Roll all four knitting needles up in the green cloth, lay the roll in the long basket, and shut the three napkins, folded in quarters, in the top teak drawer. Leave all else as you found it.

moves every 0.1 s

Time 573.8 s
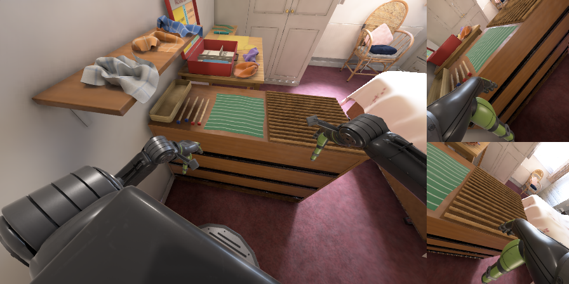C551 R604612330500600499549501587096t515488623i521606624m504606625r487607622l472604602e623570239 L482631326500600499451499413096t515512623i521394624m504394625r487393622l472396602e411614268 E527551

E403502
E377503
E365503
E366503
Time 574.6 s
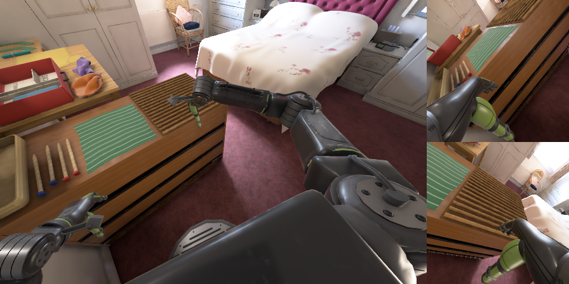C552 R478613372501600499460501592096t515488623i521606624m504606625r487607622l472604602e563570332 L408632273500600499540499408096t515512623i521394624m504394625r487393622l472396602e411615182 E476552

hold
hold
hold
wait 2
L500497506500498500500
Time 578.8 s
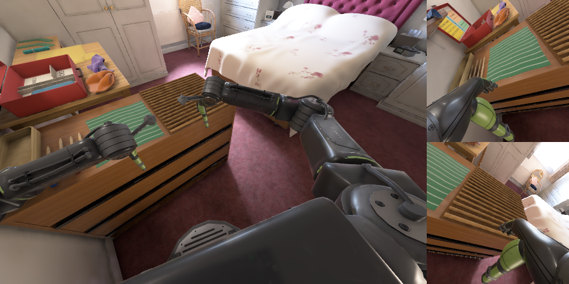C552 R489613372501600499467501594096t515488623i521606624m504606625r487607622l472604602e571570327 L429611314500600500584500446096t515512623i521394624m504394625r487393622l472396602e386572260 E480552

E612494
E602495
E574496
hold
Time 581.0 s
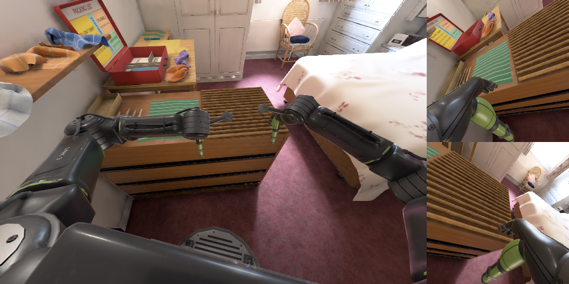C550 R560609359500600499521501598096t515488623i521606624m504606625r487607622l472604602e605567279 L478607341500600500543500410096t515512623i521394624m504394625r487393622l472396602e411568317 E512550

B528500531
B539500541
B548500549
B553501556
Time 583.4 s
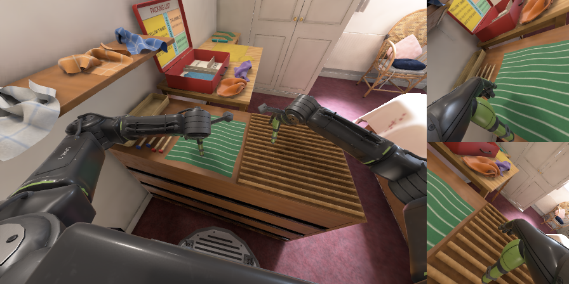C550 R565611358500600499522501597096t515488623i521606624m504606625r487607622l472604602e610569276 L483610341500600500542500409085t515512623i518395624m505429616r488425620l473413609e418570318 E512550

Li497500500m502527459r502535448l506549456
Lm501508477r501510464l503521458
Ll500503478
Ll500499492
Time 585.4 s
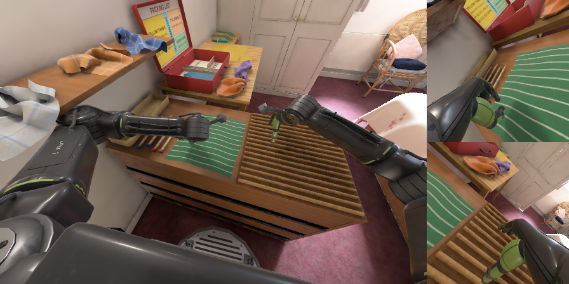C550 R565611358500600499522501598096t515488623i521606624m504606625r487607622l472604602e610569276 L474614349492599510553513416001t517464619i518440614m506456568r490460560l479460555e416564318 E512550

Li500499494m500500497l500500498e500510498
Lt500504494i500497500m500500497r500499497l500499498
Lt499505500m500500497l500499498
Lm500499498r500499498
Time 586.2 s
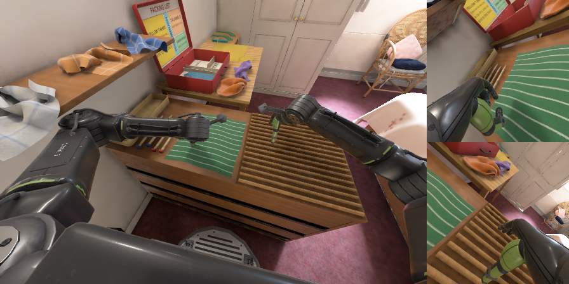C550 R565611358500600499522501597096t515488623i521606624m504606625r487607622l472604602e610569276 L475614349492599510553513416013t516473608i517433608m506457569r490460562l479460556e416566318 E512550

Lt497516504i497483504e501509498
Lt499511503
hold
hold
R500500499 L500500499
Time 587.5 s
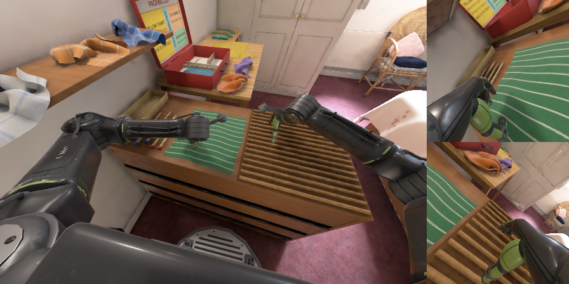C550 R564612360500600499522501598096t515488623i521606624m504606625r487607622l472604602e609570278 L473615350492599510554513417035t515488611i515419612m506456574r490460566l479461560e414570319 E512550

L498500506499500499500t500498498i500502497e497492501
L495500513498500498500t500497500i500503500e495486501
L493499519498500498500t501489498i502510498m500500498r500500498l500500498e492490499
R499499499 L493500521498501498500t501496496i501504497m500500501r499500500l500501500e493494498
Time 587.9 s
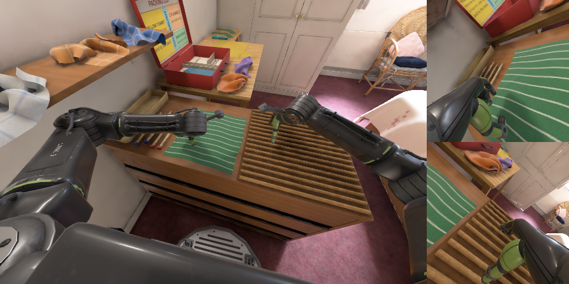C550 R564612360500600499522501598096t515488623i521606624m504606625r487607622l472604602e609570278 L471615356494600508554510417028t515483610i516423611m506456574r490460566l479461559e412566319 E512550

L493500523497501497500m500500501r500500501l500500501
L492500524497501497500t500502498i500502498r500500501l500500501
R500499499 L493500523497500497500t500500499
L493500520498500497500t500494499i501508498m500500498r500500498l500500498
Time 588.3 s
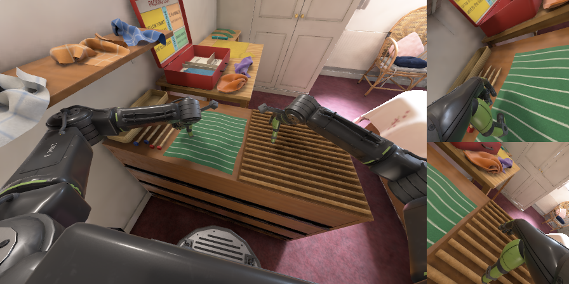C550 R563612360500600499522501598096t515488623i521606624m504606625r487607622l472604602e609570278 L468616366498600502554503416025t516482607i517428608m506456574r490460566l479461560e410565318 E512550

L495499516498501498500t501495500i501503500m500500499r500499500l501500500
L496499512m500500501r500500501
L498499507500500499500i500499501m500500501r500500501l500500501
Li500501500
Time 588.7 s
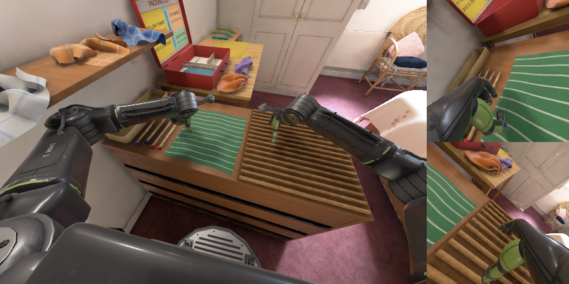C550 R564612360500600499522501598096t515488623i521606624m504606625r487607622l472604602e609570278 L467617371500600500553500415018t517477607i517431608m506456574r490460566l479461560e410565318 E512550

Lt500494498i501507497m500500498r500500498l500499498
Lt500499500i500499500m500501500r499500500l501500500
Li499497501m500500501r500500501
Lm500500501r500500501l500500501e500510498
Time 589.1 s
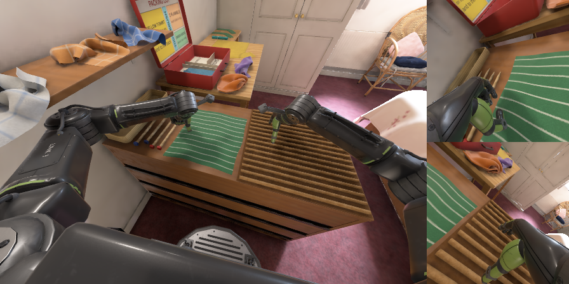C550 R564612360500600499522501598096t515488623i521606624m504606625r487607622l472604602e609570278 L467617372500600500553500415015t517475606i517431607m506457574r490460566l479461559e410565318 E512550

Le503523496
Le506529495
Le506529494
Le508529493
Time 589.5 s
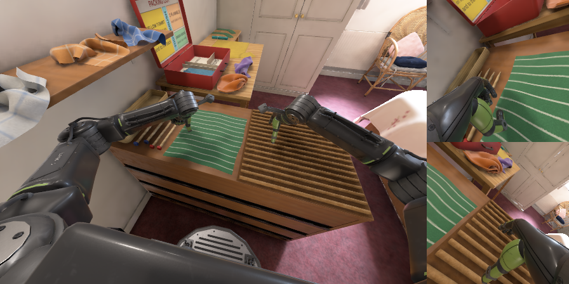C550 R564612360500600499522501598096t515488623i521606624m504606625r487607622l472604602e609570278 L467617372500600500553500415017t517476607i517430608m506457574r490460566l479461560e411575316 E512550

Le510528493
Le512528493
Le513528492
Le515527491
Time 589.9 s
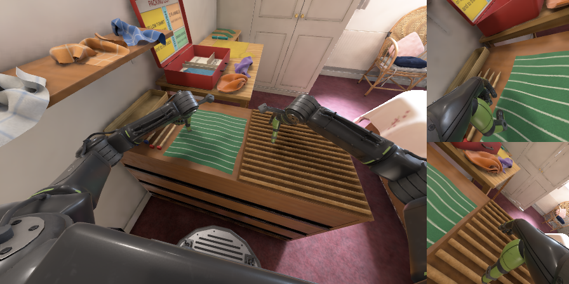C550 R564612360500600499522501598096t515488623i521606624m504606625r487607622l472604602e609570278 L467616372500600500553500415017t517476607i517430608m506457574r490460566l479461560e416588312 E512550

Le517526491
L500500499e518524491
Le513516494
hold
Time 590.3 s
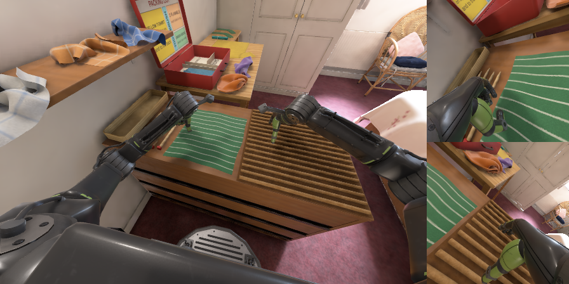C550 R564612360500600499522501598096t515488623i521606624m504606625r487607622l472604602e609570278 L467617371501600500553500415017t517476607i517430608m506457574r490460566l479461560e422597308 E512550

hold
hold
R500498499
R500495499e500496500 L500500499e500497499
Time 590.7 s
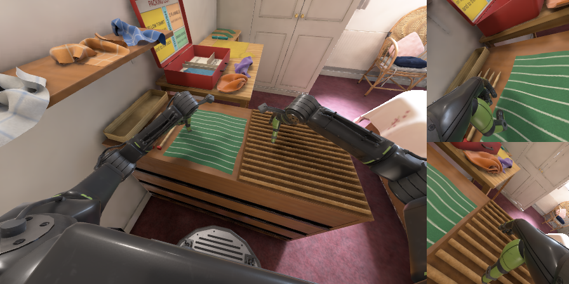C550 R564612360500600499522501598096t515488623i521606624m504606625r487607622l472604602e609570278 L467617371500600500553500415017t517476607i517430608m506457574r490460566l479461560e423597308 E512550

R500491499e500491500 Le500495497
R500487499e500488500 Le499492496
R500485499e499486500 Le499491495
R500482499e499483500 Le499489494
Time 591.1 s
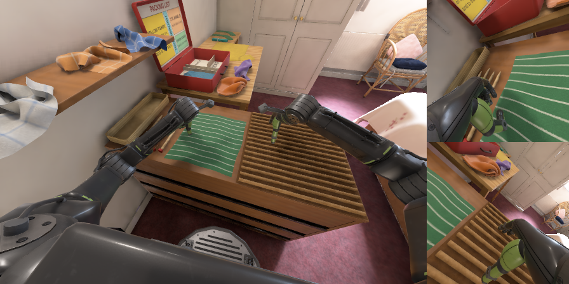C550 R565610358500600499522501597096t515488623i521606624m504606625r487607622l472604602e610569276 L469621370500600500553500415017t517476607i517430608m506457574r490460566l479461560e423598305 E512550

R500481500e499481501 L500499500500500500500e500488494
R500480499e499480501 Le500487494
R500480499e500481500 Le499487494
R500480499e500482500 Le499487494
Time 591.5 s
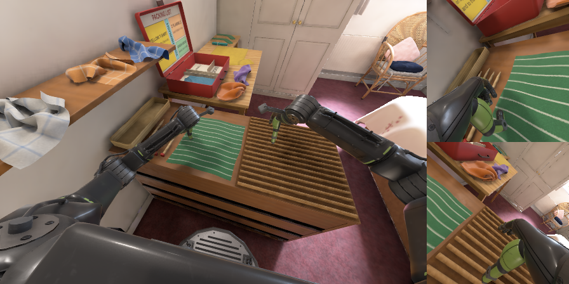C550 R565613357500600499519501598096t515488623i521606624m504606625r487607622l472604602e612571276 L468632366500600500555500417017t517476607i517430608m506457574r490460566l479461560e425604298 E512550

R500482499e499483501 Le500488495
R499484499e499485501 Le500489496
R499487499e499488501 L499499499e500492497
R500490499e500492500 L499498499e500494498
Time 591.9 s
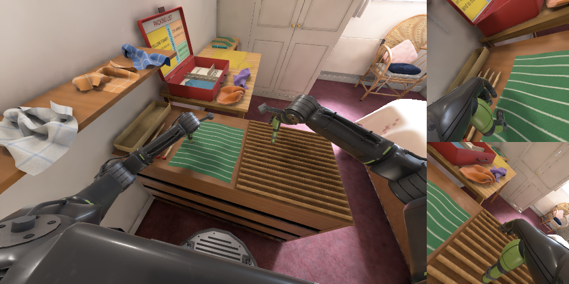C550 R564613358500600499521501598096t515488623i521606624m504606625r487607622l472604602e609571277 L467638369500600500553500415017t517476607i517430608m506457574r490460566l479461560e422605300 E512550

R500494499e500496500 Le501496499
hold
hold
hold
hold
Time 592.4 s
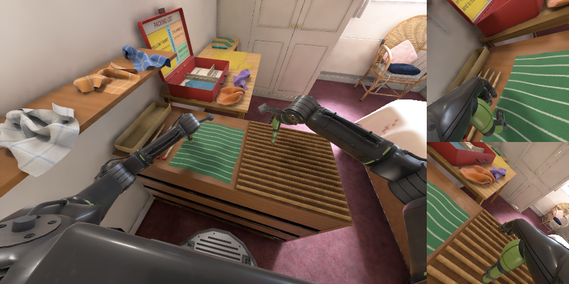C550 R564614358500600499521501598096t515488623i521606624m504606625r487607622l472604602e609571276 L467639369500600500553500416017t517476607i517430608m506457574r490460566l479461560e422606300 E512550

L497499499500497500500i500501500
L493500499500493500500t500499500
L490501499500490500500
L489501500500489500500
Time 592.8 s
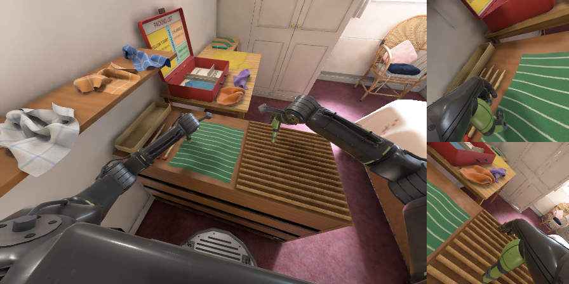C550 R564614358500600499521501598096t515488623i521606624m504606625r487607622l472604602e609571276 L464640369500600500561500421016t517475607i517431608m506457574r490460566l479461560e423606300 E512550

L488502499500488500500t500497499i500503499m500500499r500500499l500500499
L487502499500487500500t500500499i500501500m500499500r500500499l501500500
L486502499500486500500t500498499i500503499m500500499
L486502499500485500500t500501500i500500501m500500501r500500501
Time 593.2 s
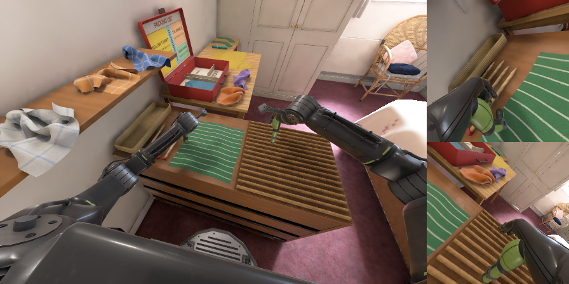C550 R564614358500600499521501598096t515488623i521606624m504606625r487607622l472604602e609571276 L458641369500600500577500436013t517473606i517433607m506456574r490460566l479461559e424607299 E512550

L485502499500485500500t500499500i500502499m500501500r500499500
L485501499500486500500t500501501i500500501m500500501r500500501
L486502499500486501500t500498500i500502499m500500499r500500499l500500499
L487502499500487501500t500500501i500500501m500499500r500501500l499500500
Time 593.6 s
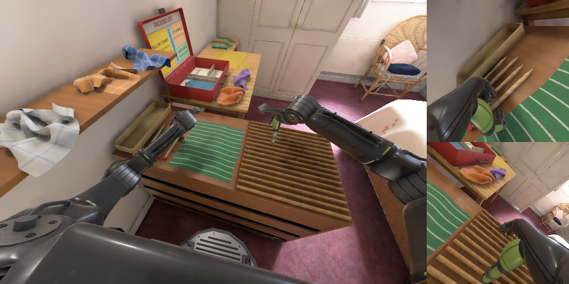C550 R564614358500600499521501598096t515488623i521606624m504606625r487607622l472604602e609571276 L452643369500600500589500455012t517473606i517434607m506457574r490460566l479461559e426608299 E512550

L489501499500489500500t500499500
L490501499500490500500i500501500m500500501
L492500500500491500500i500501500l501500500
L494500499500493500500r500499500
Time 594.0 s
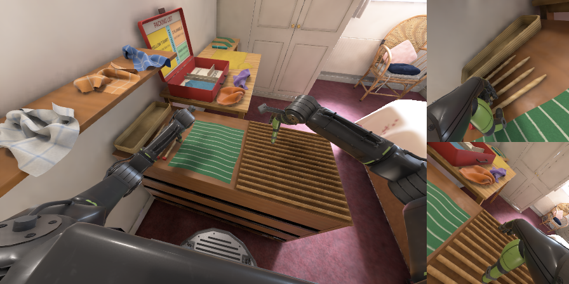C550 R564614358500600499521501598096t515488623i521606624m504606625r487607622l472604602e609571276 L448643369500600500595500468011t517472606i517434608m506457574r490460566l479461560e427608300 E512550

L496499499
hold
hold
hold
L500502499
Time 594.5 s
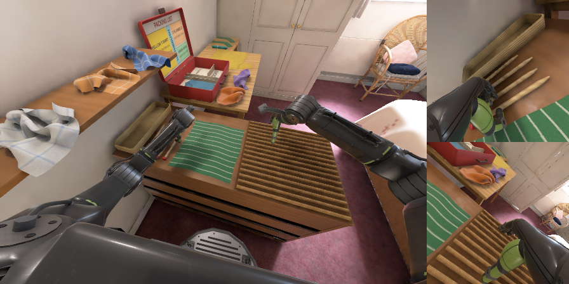C550 R564614358500600499521501598096t515488623i521606624m504606625r487607622l472604602e609571276 L447644369500600500595500469011t517472606i517434608m506457574r490460566l479461559e427608300 E512550

L500505499
L500507499
L500507500e499500500
L500507500
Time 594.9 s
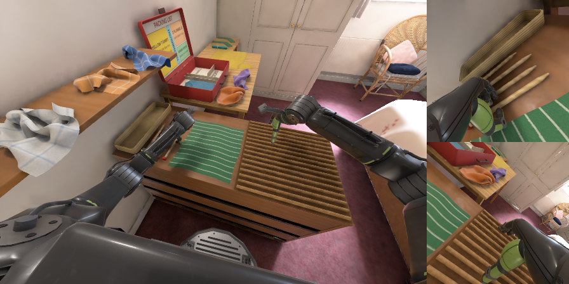C550 R564614358500600499521501598096t515488623i521606624m504606625r487607622l472604602e609571276 L447647369500600500595500469011t517472606i517434608m506457574r490460566l479461559e427608299 E512550

L499506500
L500505499
L500506499500500500500
L500507499
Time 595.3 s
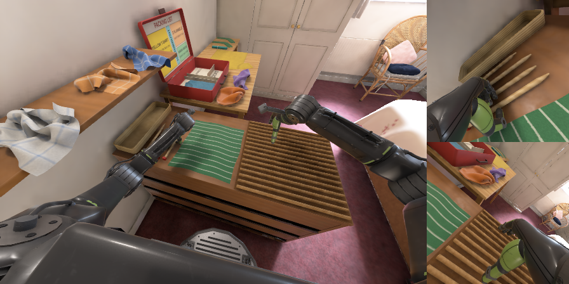C550 R564613359500600499521501598096t515488623i521606624m504606625r487607622l472604602e609571277 L447648370499600501595501470011t517472606i518435607m506457574r490460566l479461559e427608300 E512550

L500507498i500499501
L500507498
hold
hold
L501501498i499498502
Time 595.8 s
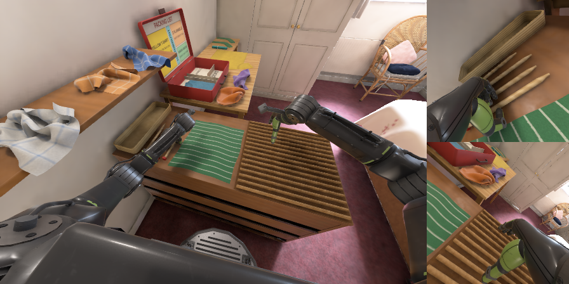C550 R564613359500600499521501598096t515488623i521606624m504606625r487607622l472604602e609571277 L447648370498600501595502470011t517472606i518435606m506457574r490460566l479461559e427608300 E512550

L501495498i499498503
L500488499
L499482499i500500501
L499482498i500501499
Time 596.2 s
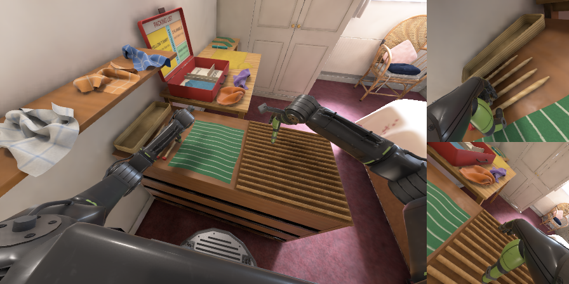C550 R564613358500600499521501598096t515488623i521606624m504606625r487607622l472604602e609571276 L447643369500600500595500469012t517472606i517433609m506457574r490460566l479461559e427607300 E512550

L500486498
L500492499
L500497500
hold
hold
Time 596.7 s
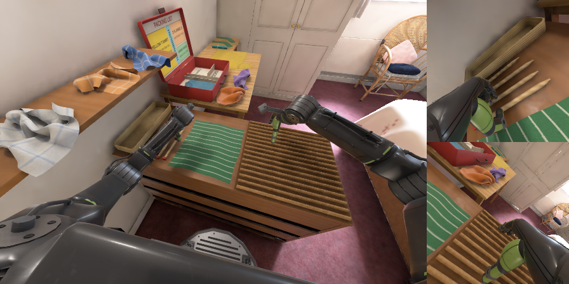C550 R564613358500600499521501598096t515488623i521606624m504606625r487607622l472604602e609571276 L447641369500600500595500469012t517472606i517434608m506457574r490460566l479461559e427607301 E512550

hold
Lt501502504i500496505m500500504
Lt501513514i500484515m499499519
Lt500526517i502471516m498471543
Lt499533511i505469508m500445543
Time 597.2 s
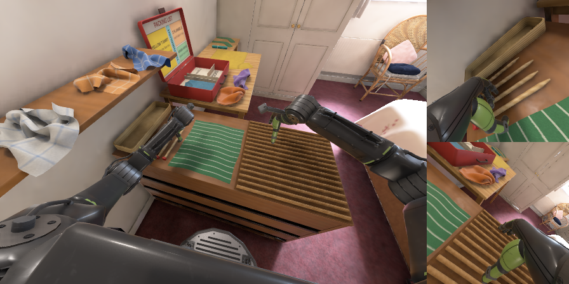C550 R564613358500600499521501598096t515488623i521606624m504606625r487607622l472604602e609571276 L447641369500600500595500469052t518492623i518409625m505442611r490460566l479461559e427607301 E512550

Lt499525503i506479500m501448525
Lt498513499m502466506
Lt498506499m501485500
Li501499500
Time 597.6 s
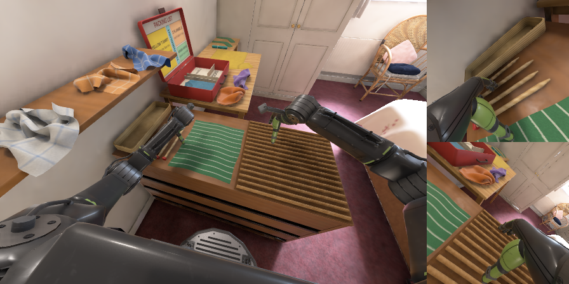C550 R564613358500600499521501598096t515488623i521606624m504606625r487607622l472604602e609571276 L447641369500600500595500469096t515511623i523394624m506396625r490460566l479461559e427607301 E512550

hold
Lt500493502i500506502m500502500
Lt500482504i500512503m500508501r500500498l500500499
Lt500494501i500504501m500502500r500501500l500501500
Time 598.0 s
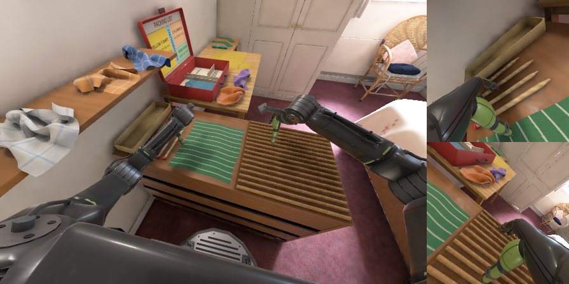C550 R564613358500600499521501598096t515488623i521606624m504606625r487607622l472604602e609571276 L447641369500600500595500469085t515501626i523402626m506399626r490460565l479461559e427607301 E512550

Lt500486502i500505501m500507501r500500499l500500499
Lt500502499i500501499m500504500r500500501l500500501
Lt500502499m500504500
Lt500504498i500500499m500503499
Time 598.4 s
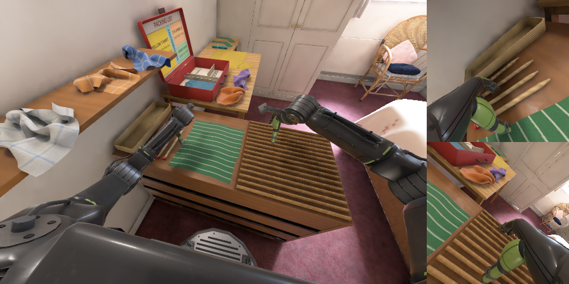C550 R564613358500600499521501598096t515488623i521606624m504606625r487607622l472604602e609571276 L447641369500600500595500469082t515500625i523404626m506403626r490460566l479461560e427607301 E512550

Lt500497500i500501500m500503500l500500499
Lt501480500i500510501m500511499r500500497l500500498
Lt500494500i500503500m500504500r500500499l500500499
Lt500488499i500507500m500507499r500499498l500500498
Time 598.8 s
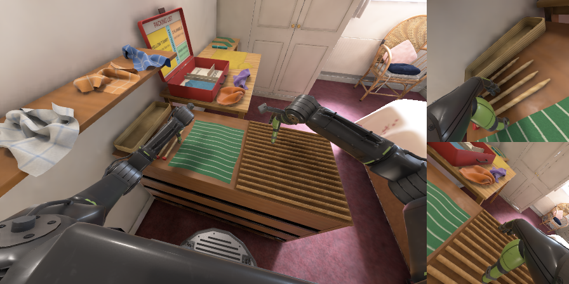C550 R564613358500600499521501598096t515488623i521606624m504606625r487607622l472604602e609571276 L447641369500600500595500469062t516488625i523410626m506411625r490460564l478461558e427607301 E512550

Lt499506499i500501499m500500501r500500502l500500501
L500500499t500500499i500507499m500505500
Li500503500m500505501
Lt500499500i500501500m500501500
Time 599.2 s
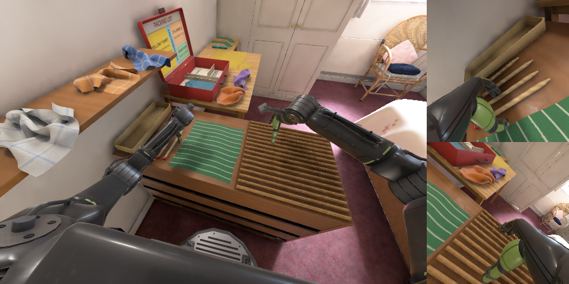C550 R564613358500600499521501598096t515488623i521606624m504606625r487607622l472604602e609571276 L447641369500600500595500469058t515489624i523416625m506416625r490460566l478461559e427607301 E512550

Lt500491500i500504500m500504500r500500499l501500499
Lt500495500m500505500r499500500l501500500
Lt500496500i500505500
Li500505500m500504500l500500501
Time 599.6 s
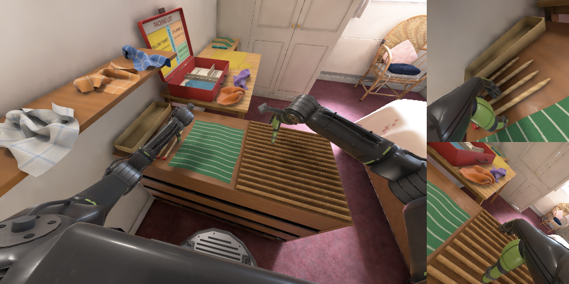C550 R564613358500600499521501598096t515488623i521606624m504606625r487607622l472604602e609571276 L447641369500600500595500469047t515483624i523420625m506421626r490460566l479461559e427607301 E512550

Lt500493499m500504499r500500499
Lt501480497i500509499m500509498r501500497l500500498
Lt500496500i500503500m500503500r501500500l501500500
Lt501490498i500508499m500507499r500499498l500500498
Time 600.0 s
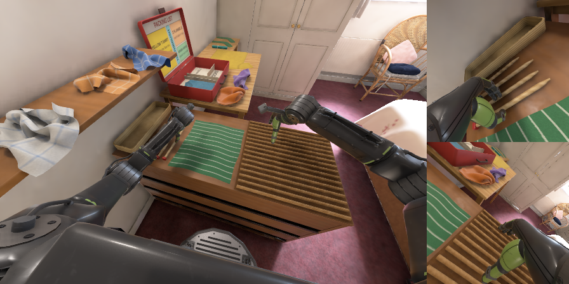C550 R564613358500600499521501598096t515488623i521606624m504606625r487607622l472604602e609571276 L447641369500600500595500469030t516472623i523427625m506428625r490460565l479461559e427607301 E512550

Lt500502501i500501500m500501500r500500501l500500501
Lt501489498i500506499m500506499r500500499l500500499
Lt499507502i500499501m500499501r500500502l500500502
Lt499502501i500502500m500503501
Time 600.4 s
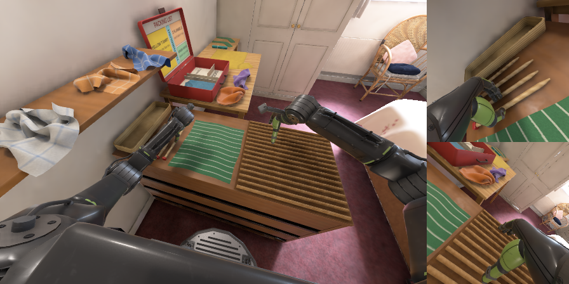C550 R564613358500600499521501598096t515488623i521606624m504606625r487607622l472604602e609571276 L447641369500600500595500469024t516470624i523431625m506431625r490460565l478461559e427607301 E512550

Li500503501m500503501
Lm500504500
Lt500501500i500499500m501500500
Lt500494499i500502499m500503499r500500499l501500499
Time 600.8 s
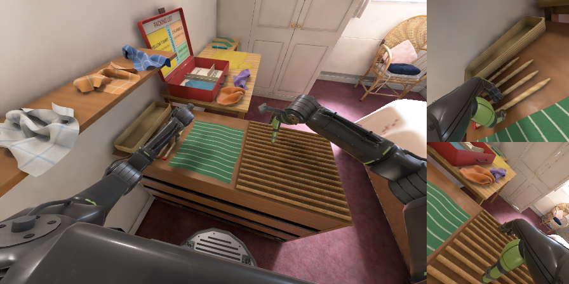C550 R564613358500600499521501598096t515488623i521606624m504606625r487607622l472604602e609571276 L447641369500600500595500469022t515471624i523433625m507434625r490460566l478461560e427607301 E512550

Lt500501500i500501500m500499500r499500500l501500500
Lt500494499i500505499m500503499r500500499l500500499
Lt501488496i499508498m500506498r500500497l500500497
Lt502483495i499509498m499509497l501500497
